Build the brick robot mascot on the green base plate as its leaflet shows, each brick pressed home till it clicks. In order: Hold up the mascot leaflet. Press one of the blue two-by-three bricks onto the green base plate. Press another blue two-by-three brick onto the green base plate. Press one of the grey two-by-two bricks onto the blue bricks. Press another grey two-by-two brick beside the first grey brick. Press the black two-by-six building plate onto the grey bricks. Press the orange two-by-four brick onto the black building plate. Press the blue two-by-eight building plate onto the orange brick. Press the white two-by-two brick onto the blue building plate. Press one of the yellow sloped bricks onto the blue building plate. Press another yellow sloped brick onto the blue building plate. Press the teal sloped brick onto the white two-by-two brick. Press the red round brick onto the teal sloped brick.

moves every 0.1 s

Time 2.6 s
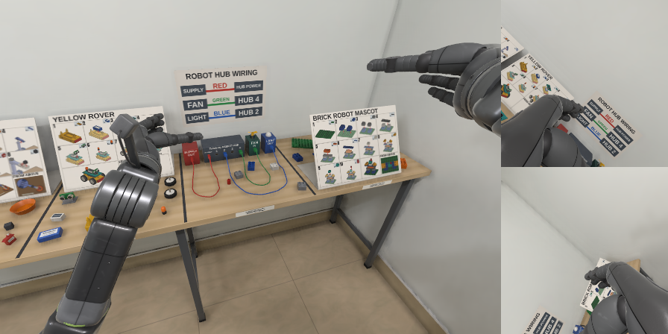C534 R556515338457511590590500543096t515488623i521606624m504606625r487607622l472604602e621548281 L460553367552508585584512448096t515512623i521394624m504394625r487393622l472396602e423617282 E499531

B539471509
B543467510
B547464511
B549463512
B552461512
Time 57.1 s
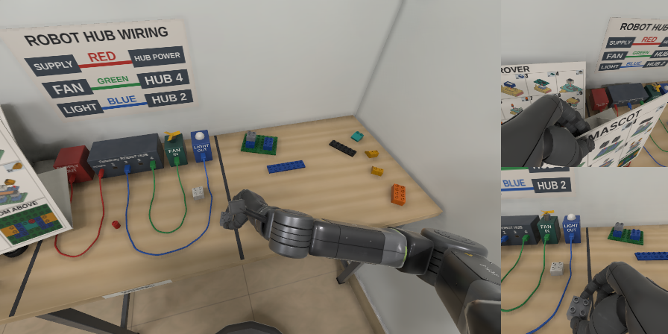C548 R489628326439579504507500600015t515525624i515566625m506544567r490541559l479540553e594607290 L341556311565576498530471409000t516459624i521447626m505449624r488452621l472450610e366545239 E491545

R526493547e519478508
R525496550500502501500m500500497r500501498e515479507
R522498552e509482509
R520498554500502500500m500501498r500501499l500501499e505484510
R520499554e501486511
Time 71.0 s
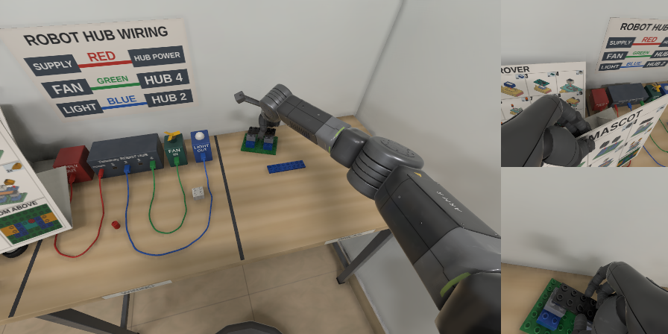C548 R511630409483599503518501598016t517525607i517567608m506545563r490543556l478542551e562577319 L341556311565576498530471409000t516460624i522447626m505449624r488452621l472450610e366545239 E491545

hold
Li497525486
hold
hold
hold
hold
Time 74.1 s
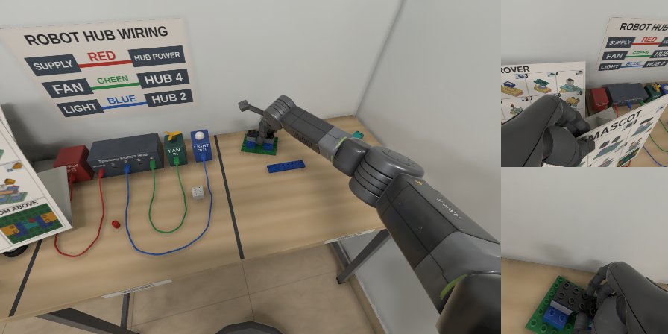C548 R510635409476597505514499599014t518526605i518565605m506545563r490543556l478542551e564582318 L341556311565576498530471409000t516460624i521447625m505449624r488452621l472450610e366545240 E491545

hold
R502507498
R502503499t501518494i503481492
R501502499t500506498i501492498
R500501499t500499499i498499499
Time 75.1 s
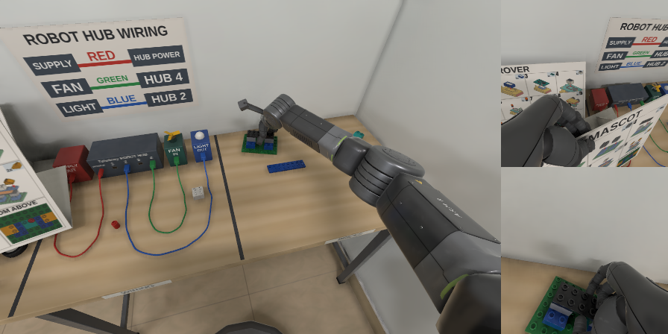C548 R510635408477597504514500599021t517521606i517569607m506545563r490543556l478542551e564581317 L341556311565576497530471409000t516460624i521447625m505449624r488452621l472450610e366545239 E491545

R501479499t499494501m500498507r500498506l500499504
R500471499t500498500i500504501m500499507r500499504l501497505
R500470499t501501500m500500506r500497505l501498506
R501479499i500499500r500498504
Rl500501503
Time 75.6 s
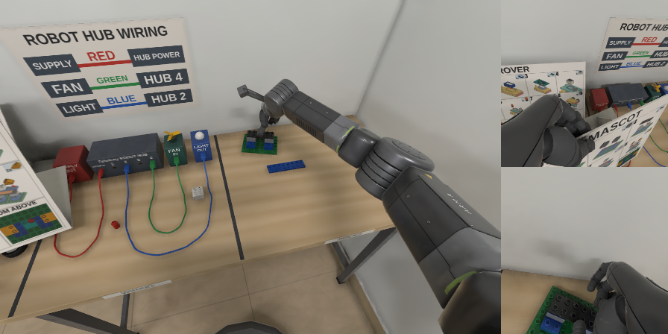C548 R510624408477597504515499599028t516517607i517576607m506543573r490539563l479539557e566577318 L341556311565576498530471409000t516460624i521447625m505449624r488452621l472450610e366545239 E491545

Rm500500501r500500502l500500502
hold
Rr500501501
Rt500499501i499501502
Rt501495508i498507510
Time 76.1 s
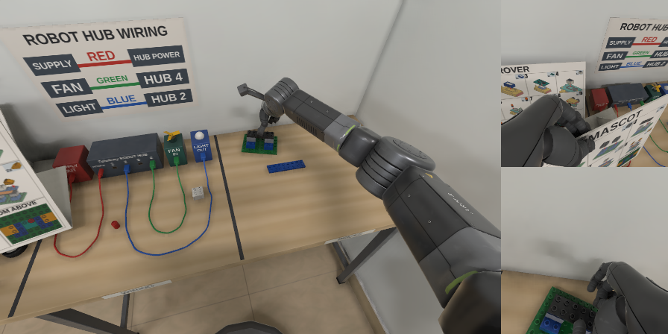C548 R510624408477597504515500599028t516518607i516576608m506543574r490540565l478539559e566577318 L341556311565576498530471409000t516460624i521447625m505449624r488452621l472450610e366545239 E491545

Rt502486515i498518516
Rt499476515i499524514r500500501
Rt499476509i501518507
Rt498485502
Ri501505499
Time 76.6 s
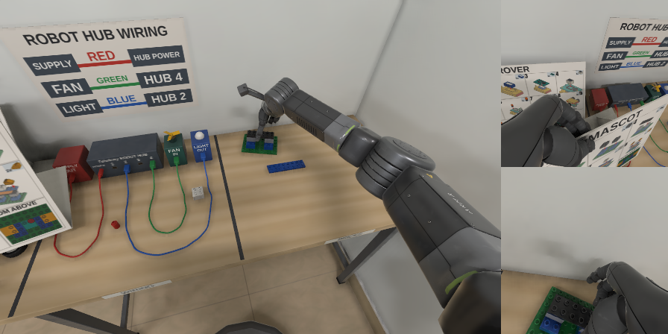C548 R510624408477597504514500599068t516490624i515602625m506543574r490540566l478539559e566577318 L341556311565576498530471409000t516460624i521447625m505449624r488452621l472450610e366545239 E491545

Rt499497499 Lt501463478
hold
hold
hold
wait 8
R512499492500505501500t500509502i500491502e513500498
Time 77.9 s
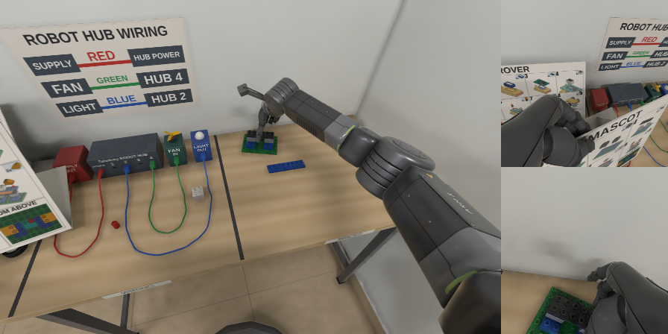C548 R510624408477597504514500599073t515487623i515606624m506543574r490540566l478539559e566577318 L341556311565576498530471409000t516460624i521447625m505449624r488452621l472450610e366545239 E491545

R523499485501511502500t500514502i500486502e528503494
R535499479501516503500t500517501i500483501
R539499476501519504500t500513500i500487500
R541499474501521504500t500511500i500488500
R540499474501520504500t500512500i500488500
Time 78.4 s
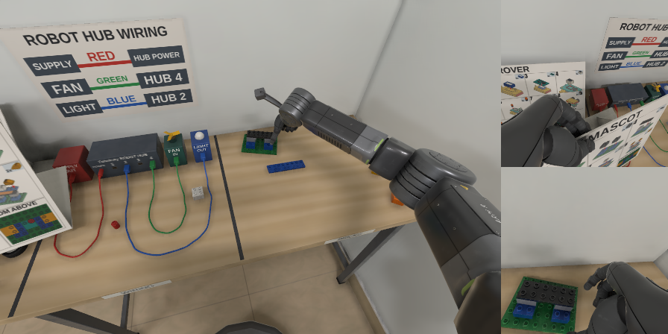C548 R525624399474596513540499591043t515507624i515585625m506543574r490540566l478539559e583581313 L341556311565576498530471409000t516460624i521447625m505449624r488452621l472450610e366545239 E491545

R541499474501520504500t500507500i500495500
R541500474502520504500t500504500i500495500
R541500474502521504500t500502500e529502482
R541500473502521503500t500503500
R541499474502521503500i500496500
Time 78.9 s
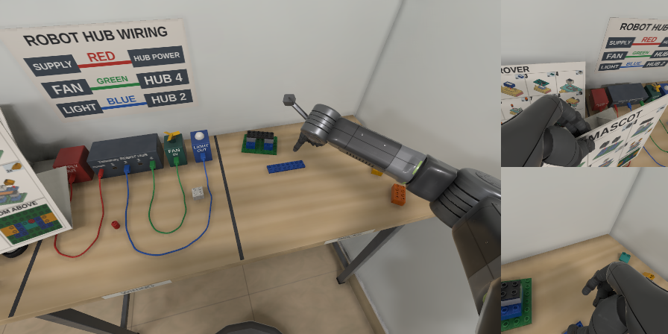C548 R543624388474593524567499574031t515515624i515577625m506543574r490540566l478539559e599583303 L341556311565576497530471409000t516460624i521447625m505449624r488452621l472450610e366545239 E491545

R541500473502521503500t500514498i501485498m500500498r500501498l501501498
R541500474503521502500t500501500i500501500m500500501r500501500l501500500
R540500474503520502500m500500501
R540500475503520502500r500500501
R540500474503521502500l500500501e520496482
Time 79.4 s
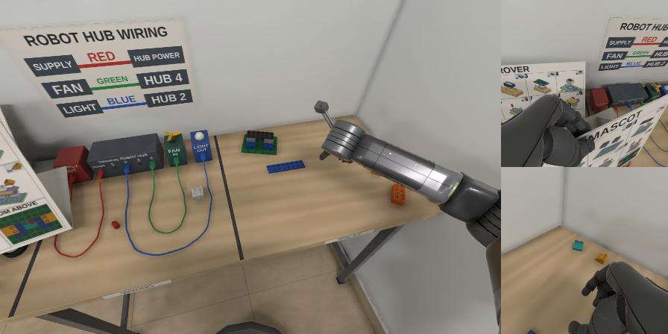C548 R565624375482591538590500543027t515518624i515576625m506543574r490541566l479539559e611584293 L341556311565576498530471409000t516460624i521447625m505449624r488452621l472450610e366545239 E491545

R540501474504521501500e518494483
R540501474504521501500
R539501475504520501500
R539502475504520501500
R539503475504520500500
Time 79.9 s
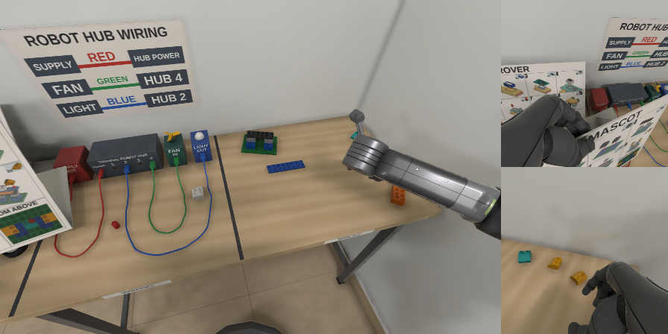C548 R583624364494587548599500512028t515517624i515577625m506543574r490540566l479539560e619581284 L341556311565576498530471409000t516460624i521447625m505449624r488452621l472450610e366545240 E491545

R539504475504521500500
R539505475503521500500
R539507476503520500500
R536509477504519499500
R532511480504518499500
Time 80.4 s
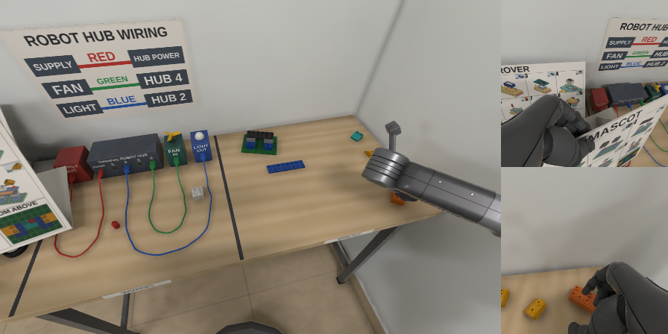C548 R604627351514583553597500474028t515517624i515577625m506543574r490540566l479539560e625579276 L341556311565576498530471409000t516460624i521447625m505449624r488452621l472450610e365545240 E491545

R524513485502515499500e503498496
R515514491501511499500
R507509496
hold
hold
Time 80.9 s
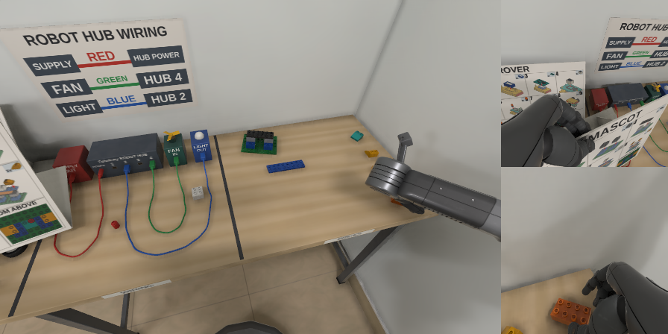C548 R612632346524582552591500459028t515517624i515577625m506543574r490540566l479539560e626579274 L341556311565576498530471409000t516460624i521447625m505449624r488452621l472450610e365545240 E491545

hold
hold
hold
R500500501
hold
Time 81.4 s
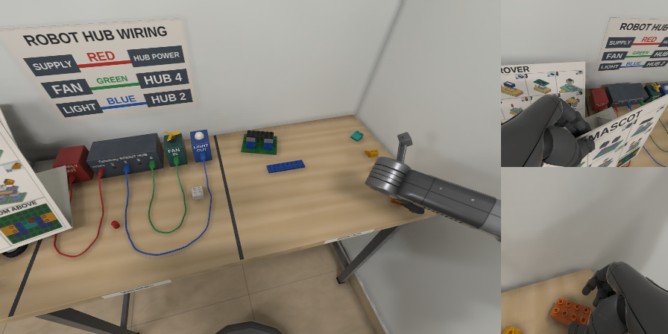C548 R611632346524582552591500459028t515517624i515577625m506543574r490540566l479539560e626579275 L341556311565576498530471409000t516460624i521447625m505449624r488452621l472450610e365545240 E491545

hold
R501500500
hold
hold
R502504503
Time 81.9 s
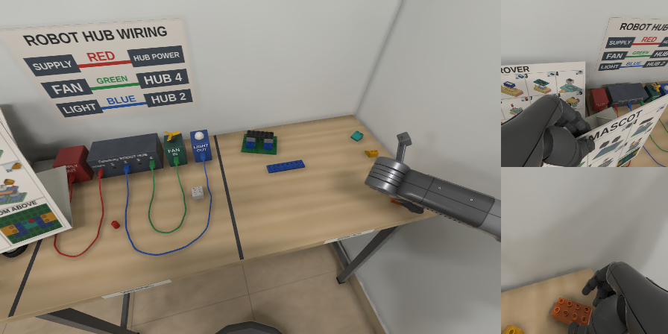C548 R611632347524582552591500459028t515517624i515577625m506543574r490540566l479539560e626579275 L341556311565576498530471409000t516460624i521447625m505449624r488452621l472450610e365545240 E491545

R504509505
R504511506
R504510506
R503508505500501500500
R503507505t500504500i500497500
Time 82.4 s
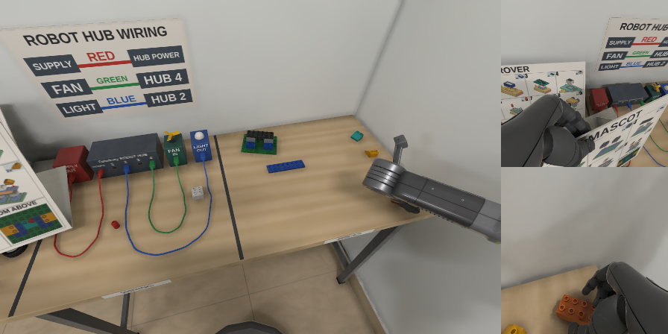C548 R613637349524582552591499459028t515517624i515577625m506543574r490540566l479539560e624582276 L341556311565576498530471409000t516460624i521447625m505449624r488452621l472450610e365545240 E491545

R502505504t500509500i500492500
R502503502t500513500i500488500
R502501501t500512500i500488500
Ri500490500
Rt500505498i501494498m500500499r500500499l500500499
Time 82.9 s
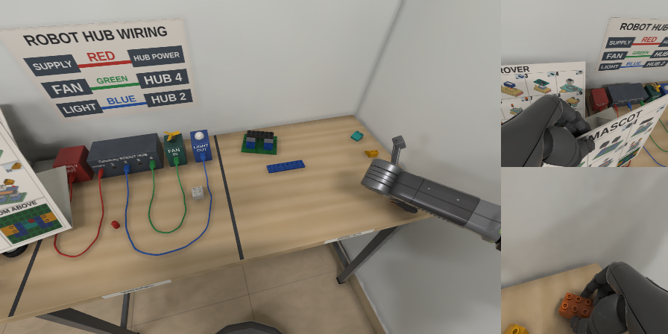C548 R613638351524582552591499458015t515526625i515569626m506543574r490540566l479539560e623583277 L341556311565576498530471409000t516460624i521447625m505449624r488452621l472450610e366545240 E491545

R501501500t501511496i502488496m500500497r500500497l500500497
Rt502517494i503483494l501500497
Ri502484495m500500497r500500497
R501498499t501518495i502483495m500500497r500500497l501501497
R500488499500497501500m500500497
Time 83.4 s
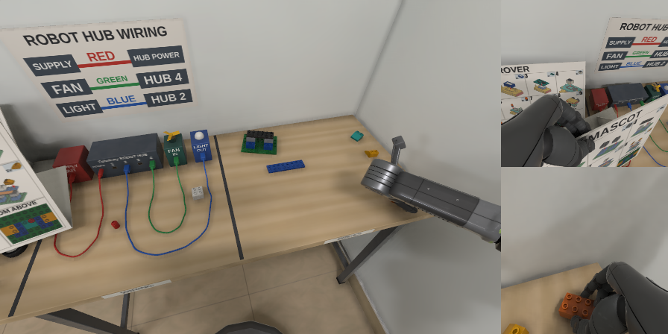C548 R613639351524582552591500458014t515526624i515567625m506544571r490540562l479539556e623583276 L341556311565576498530471409000t516460624i521447625m505449624r488452621l472450610e365545240 E491545

R499477500500494501500m500500497r500500497
R495466504501488500500m500500497r500500497l500500498
R488463508500483500500
R478468513500480500500m500500497r500501497l500500498
R470477518500480500500
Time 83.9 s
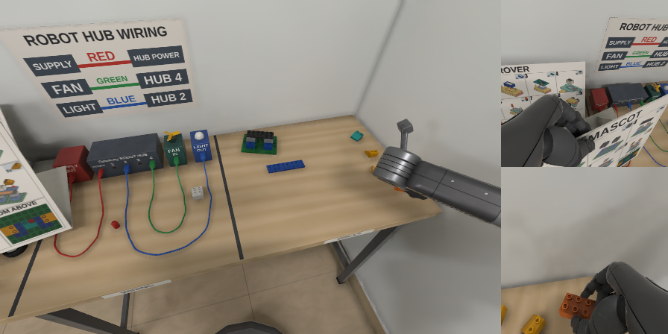C548 R608624354512582556598500479014t515526624i515567625m507544566r490540558l479540553e627576274 L341556311565576498530471409000t516460624i521447625m505449624r488452621l472450610e365545240 E491545

R464488521500480500500m500500497l500501499
R462494523500480500500e492505513
R461499523500479500500m500501498r499501499l500501499
R462499523501480500500
R462500523501480501500
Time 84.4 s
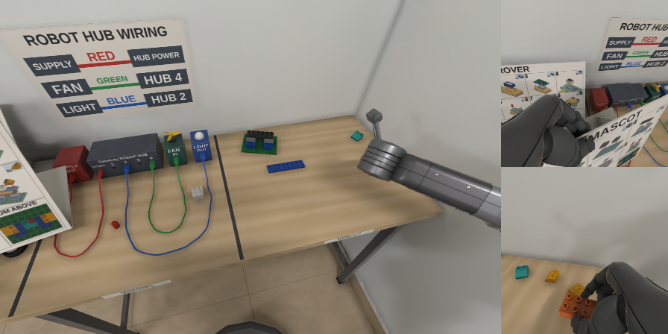C548 R588621365492582557599499514015t515526624i515567625m507544563r490542557l478541551e623579280 L341556311565576498530471409000t516460624i521447625m505449624r488452621l472450610e365545240 E491545

R463499523500480501500
R462499523500480500500
R462499523501480500500
R462500523501480500500e488503515
R463499523500480501500
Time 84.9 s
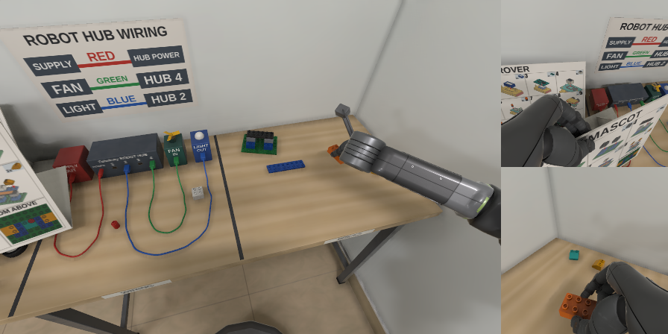C548 R567621377474582551588499547015t515526624i515567625m507545563r490542556l478541551e617582287 L341556311565576498530471409000t516460624i521447625m505449624r488452621l472450610e366545240 E491545

R462499523500480501500
R462499523500479500500
R462499523501479500500
R462499524501480501500
R462499523500480501500
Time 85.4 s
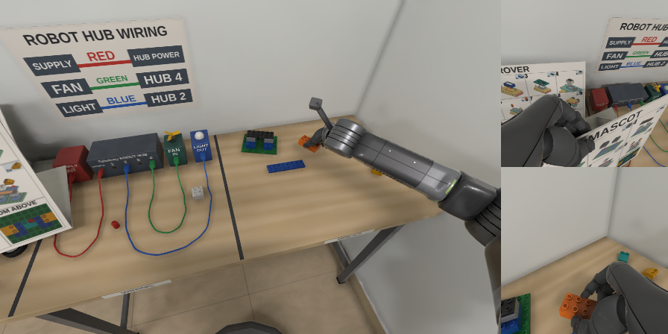C548 R547621388457582538566500575015t515526624i515567625m507545563r490542556l478541551e608584296 L341556311565576498530471409000t516460624i521447625m505449624r488452621l472450610e366545239 E491545

R462499523500480500500e478497520
R462499524500480500500
R461499524501480501500 Lt502462478m500508496r501505498
R461499523500480501500
R462499523500481500500
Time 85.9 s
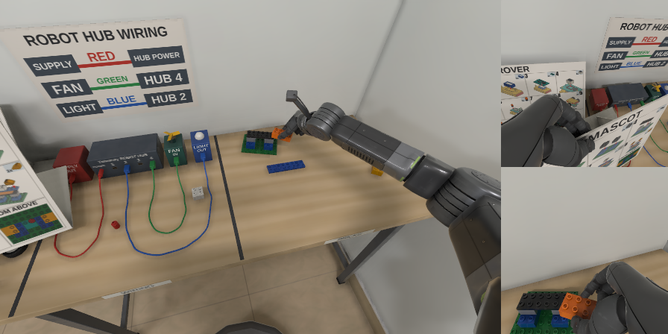C548 R528621399447582523540500592015t515526624i515567625m507545563r490542556l478541551e595583306 L341556311565576498530471409000t516460624i521447625m505449624r488452622l472450610e366545239 E491545

R464500523500482500500
R468502520500483501500
R477505515501487501500
R486508509501492500500
R495507503
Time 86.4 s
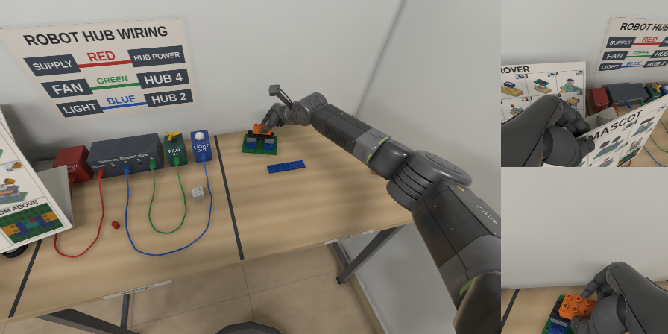C548 R512623408443582507512499599015t515526624i515567625m507545563r490542556l478541551e580581314 L341556311565576497530471409000t516460624i521447625m504449624r488452622l472450610e366545239 E491545

R499502500500499500500
hold
hold
hold
Lr501507497
hold
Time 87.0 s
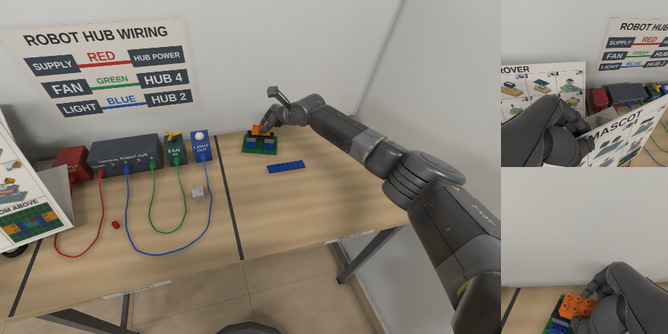C548 R511624408443582506511499599015t515526624i515567625m507545563r490542556l478541551e579581314 L341556311565576498530471409000t516460624i521447625m504449624r487452622l472450610e366545239 E491545

hold
R502498498
hold
hold
hold
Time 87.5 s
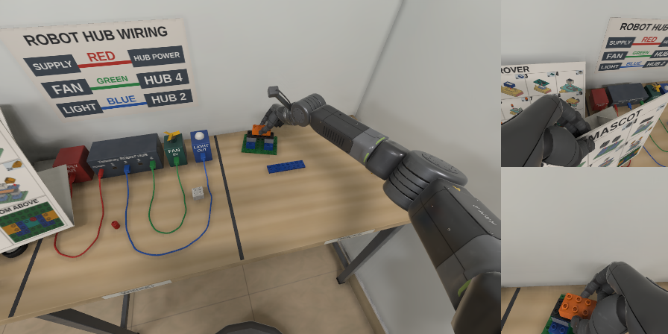C548 R511624408443582507511499599015t515526624i515567625m507545563r490542556l478541551e579581314 L341556311565576498530471409000t516460624i521447625m504449624r487453622l472450610e366545239 E491545

R499501499500500501500
R498503499500500502500
R499504499
R501503499
hold
